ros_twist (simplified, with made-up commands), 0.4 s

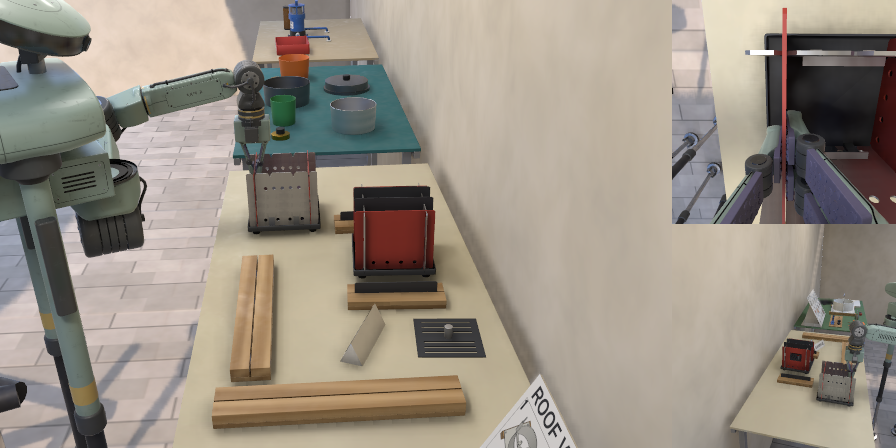R 646 263 128, 0 0 -100, 89 -46 0, 1. Base. Camera -16 -1260 805, 45 77 -45, 86 -51 -2

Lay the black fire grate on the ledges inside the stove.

twist: {linear: {x: 0.000, y: 0.000, z: -0.002}, angular: {x: 0.00, y: 0.00, z: 0.00}}
gripper: {position: 0.014}
cmd_vel: {linear: {x: 0.000, y: 0.000}, angular: {z: 0.000}}
